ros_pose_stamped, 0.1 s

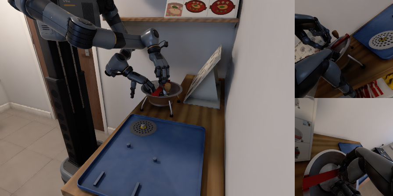R 535 99 152, -2 2 -100, 82 -58 -2, 20, tips 18 28 124, 25 64 125, 6 66 125, -14 42 56. L 442 58 57, 17 4 -98, -95 -26 -18, 96, tips 17 13 122, 29 -106 123, 6 -107 125, -18 -107 121. Base. Camera 901 -637 467, -47 76 -45, 85 52 -1
right_pose: {position: {x: 0.5354, y: 0.0986, z: 0.1524}, orientation: {x: -0.889, y: -0.459, z: 0.003, w: 0.011}}
right_gripper: {position: 0.0201}
right_thumb: {thumb_x: 0.0183, thumb_y: 0.0283, thumb_z: 0.1236}
right_index: {index_x: 0.0250, index_y: 0.0636, index_z: 0.1245}
right_middle: {middle_x: 0.0056, middle_y: 0.0662, middle_z: 0.1252}
right_ring: {ring_x: -0.0135, ring_y: 0.0425, ring_z: 0.0561}
left_pose: {position: {x: 0.4419, y: 0.0575, z: 0.0574}, orientation: {x: -0.792, y: 0.604, z: -0.056, w: 0.068}}
left_gripper: {position: 0.0960}
left_thumb: {thumb_x: 0.0169, thumb_y: 0.0130, thumb_z: 0.1218}
left_index: {index_x: 0.0291, index_y: -0.1064, index_z: 0.1233}
left_middle: {middle_x: 0.0056, middle_y: -0.1068, middle_z: 0.1251}
left_ring: {ring_x: -0.0180, ring_y: -0.1070, ring_z: 0.1210}
base: {forward: 0.0000, left: 0.0000, turn_left: 0.000}

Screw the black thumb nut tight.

right_pose: {position: {x: 0.5345, y: 0.0983, z: 0.1523}, orientation: {x: -0.948, y: -0.318, z: 0.008, w: 0.004}}
right_gripper: {position: 0.0053}
right_thumb: {thumb_x: 0.0201, thumb_y: 0.0499, thumb_z: 0.1165}
right_index: {index_x: 0.0240, index_y: 0.0531, index_z: 0.1213}
right_middle: {middle_x: 0.0056, middle_y: 0.0524, middle_z: 0.1200}
right_ring: {ring_x: -0.0134, ring_y: 0.0425, ring_z: 0.0561}
left_pose: {position: {x: 0.4411, y: 0.0587, z: 0.0494}, orientation: {x: -0.793, y: 0.606, z: -0.044, w: 0.053}}
left_thumb: {thumb_x: 0.0168, thumb_y: 0.0126, thumb_z: 0.1220}
left_index: {index_x: 0.0292, index_y: -0.1064, index_z: 0.1235}
left_middle: {middle_x: 0.0056, middle_y: -0.1022, middle_z: 0.1266}
